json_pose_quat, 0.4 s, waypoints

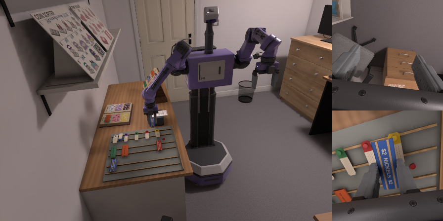R 354 -465 116, 0 0 -100, 6 100 0, 33. L 589 139 410, 0 0 -100, 0 100 0, 94. Base. Camera 1535 -436 884, -86 5 -51, 10 99 -8
{"right": {"position": [0.354, -0.465, 0.116], "rotation": [0.001, 0.029, 1.000, 0.002], "gripper": 0.033}, "left": {"position": [0.589, 0.139, 0.410], "rotation": [0.000, 0.000, 1.000, 0.000], "gripper": 0.094}, "base": [0.000, 0.000, 0.000]}

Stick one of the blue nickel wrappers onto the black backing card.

{"right": {"position": [0.309, -0.552, 0.118], "rotation": [0.001, 0.325, 0.946, -0.001], "gripper": 0.030}}
